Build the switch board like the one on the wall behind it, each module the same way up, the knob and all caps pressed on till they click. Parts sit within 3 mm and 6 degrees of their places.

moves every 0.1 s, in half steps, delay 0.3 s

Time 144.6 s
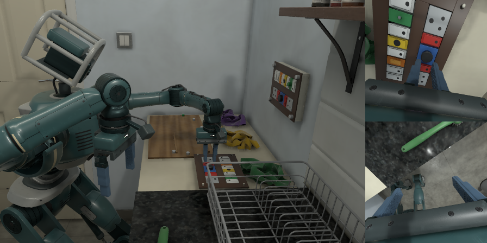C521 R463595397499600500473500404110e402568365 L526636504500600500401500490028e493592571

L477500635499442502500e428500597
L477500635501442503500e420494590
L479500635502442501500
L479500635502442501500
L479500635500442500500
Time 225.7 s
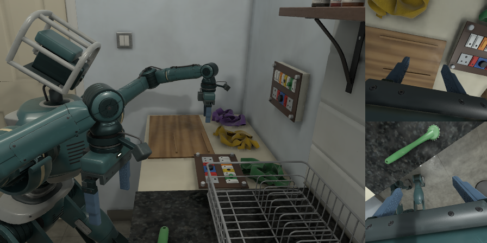C521 R464595374499600500472500404110e403569343 L527614557500600500504500400070e461577589

done
